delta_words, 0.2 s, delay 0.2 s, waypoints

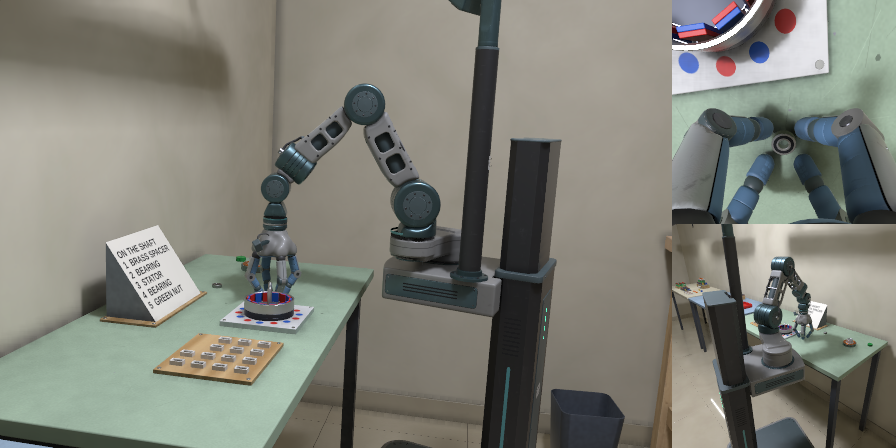R -138 436 1555, 0 100 0, -44 0 90, 37, tips 0 -28 158, 28 0 157, 0 28 158, -28 0 157. Base. Camera 456, 1 16 99, 100 -5 0

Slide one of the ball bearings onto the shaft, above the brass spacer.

R right 0 close 15t500509500i492500500m500492500r508500500 B500500500
